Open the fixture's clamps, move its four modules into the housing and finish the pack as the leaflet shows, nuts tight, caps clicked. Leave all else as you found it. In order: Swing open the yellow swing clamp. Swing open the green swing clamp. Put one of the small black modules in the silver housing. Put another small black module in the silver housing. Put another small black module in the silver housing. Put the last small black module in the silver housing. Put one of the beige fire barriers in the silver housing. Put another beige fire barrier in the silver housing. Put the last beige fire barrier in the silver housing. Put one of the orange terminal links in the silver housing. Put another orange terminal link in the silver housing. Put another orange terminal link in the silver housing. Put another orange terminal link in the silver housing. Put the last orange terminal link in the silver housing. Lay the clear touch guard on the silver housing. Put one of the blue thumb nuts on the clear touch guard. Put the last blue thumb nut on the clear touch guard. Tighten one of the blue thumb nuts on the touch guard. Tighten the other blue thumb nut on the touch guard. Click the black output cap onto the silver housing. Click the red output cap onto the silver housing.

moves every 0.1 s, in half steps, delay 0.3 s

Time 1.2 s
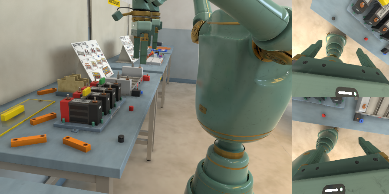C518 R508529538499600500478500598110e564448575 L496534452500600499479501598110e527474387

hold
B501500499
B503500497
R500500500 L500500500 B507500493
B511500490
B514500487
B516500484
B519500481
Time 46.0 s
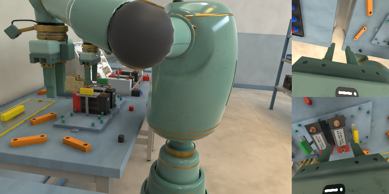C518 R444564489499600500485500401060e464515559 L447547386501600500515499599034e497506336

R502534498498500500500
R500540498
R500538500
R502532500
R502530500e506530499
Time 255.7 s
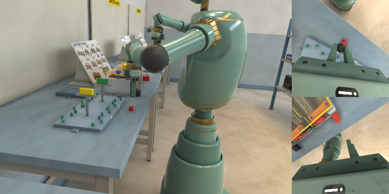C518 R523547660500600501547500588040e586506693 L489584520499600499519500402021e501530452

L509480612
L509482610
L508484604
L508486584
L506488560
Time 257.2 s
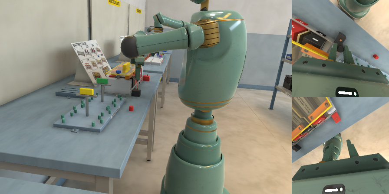C518 R523547660500600500547500588040e586506693 L493579568500600500519500402021e486528496

L502526498
L500518498
L500512500
L500510500e506516499
L500512500
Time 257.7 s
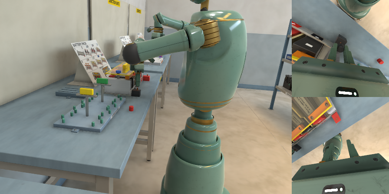C518 R523547660500600500547500588040e586506693 L493588568500600500518499402021e488534496

L500516500
L500516500
L500514498
L500514498
L498512500
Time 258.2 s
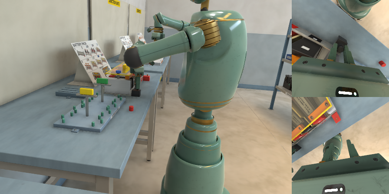C518 R523547660500600500547500588040e586506693 L493591568501600500518499402021e489537496

hold
hold
hold
L498506498
L498502498502500500515
L498500500500500500513
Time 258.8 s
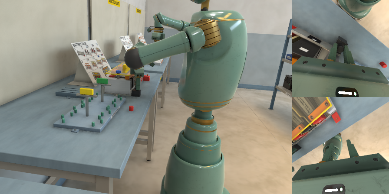C518 R523547660500600500547500588040e586506693 L493592568500600500518500402021e490538496

L500500500
hold
L502496500
L502478500
L501456496
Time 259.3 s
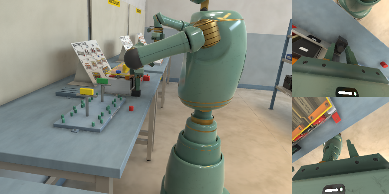C518 R523547660500600500547500588040e586506693 L493592568500600500518500402034e489538496

L498440478
L498432454
L499440423
L497454399
L497460391500500498500e518476391
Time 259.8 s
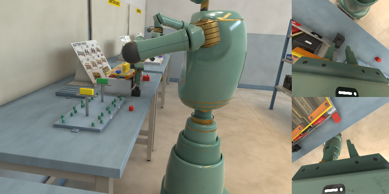C518 R523547660500600500547500588040e586506693 L493580563500600500518500402034e487528491

L497462389
L497462389
L497460389
L499462389
L497462389
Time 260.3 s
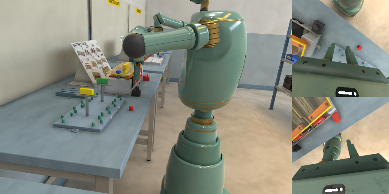C518 R523547660500600500547500588040e586506693 L492567531500600501518501402034e493520462

L497462389
L497462389
L497462389500500500500
L497462389
L497462391
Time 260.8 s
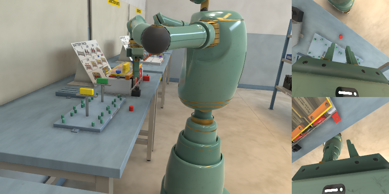C518 R523547660500600500547500588040e586506693 L491558504500600501518501402034e513512435

L498464397
L500470415
L500480439
L498490468
hold
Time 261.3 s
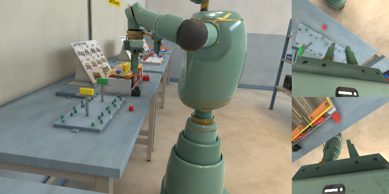C518 R523547660500600500547500588040e586506693 L490548477500600501518501402034e536508422

hold
hold
hold
B500505500
B500515500
B500525501
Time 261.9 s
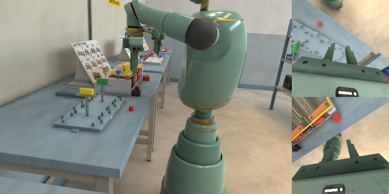C518 R523547660500600500547500588040e586506693 L490547473501600501518501402034e539507421

B499533501
B499540501
B499545502
B499548502
B499549502
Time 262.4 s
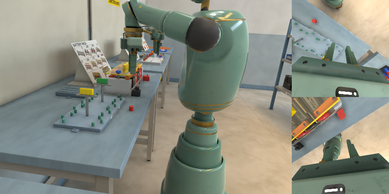C518 R520547645500600500547500588040e583506678 L488547458501600500519500402034e537507406

B499548502
B499544501
B500537501
B500529501
B500521501
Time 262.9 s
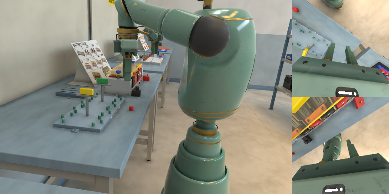C518 R516546621500600501546500589040e578506653 L485547433501600501519501402034e534507380

B500511501
hold
hold
hold
hold
